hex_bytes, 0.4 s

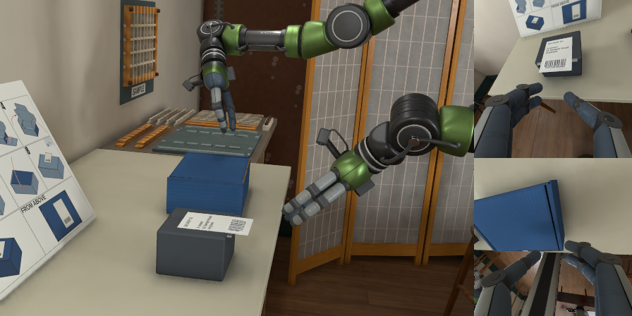R -13 256 1354, 25 93 -25, 19 20 96, 37, tips 0 -27 145, 12 26 147, -12 27 147. L 112 307 888, -77 61 -18, 7 36 93, 33, tips 0 25 146, 12 -24 146, -12 -24 147. Base. Camera 1209, 1 24 97, 100 -6 0

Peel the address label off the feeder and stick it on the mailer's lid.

94E8C68395E9A6B76BB5D8008008008008008008008008008047CB8B997ABA2EAFBD4800800800800800800800800800800800800
